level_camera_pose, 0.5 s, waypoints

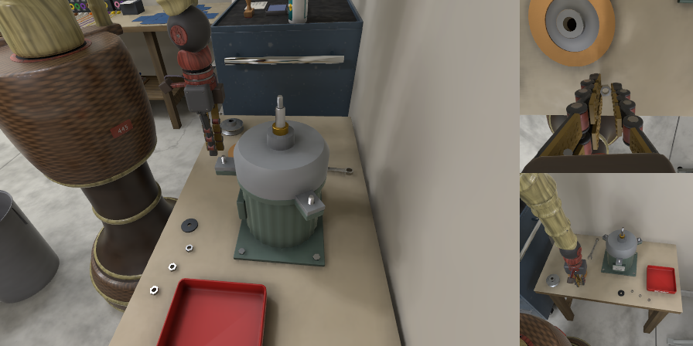R -145 417 586, 0 100 -1, -7 -1 -100, 12. Camera 1191, -4 66 75, 100 6 0
R464604397500600499493499400012

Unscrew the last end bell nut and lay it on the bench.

R461614398500600500492500400009
